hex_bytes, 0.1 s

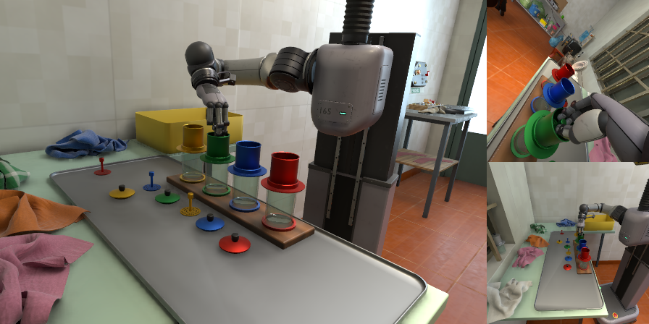R -48 166 732, 5 100 -8, 38 -9 -92, 4, tips 12 31 104, 20 48 106, 5 47 105, -8 36 47. Base. Camera 327, 2 30 95, 100 -6 0

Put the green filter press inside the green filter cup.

8018027EB800800800F5F7F97D8807807827807800814800800800800800800800
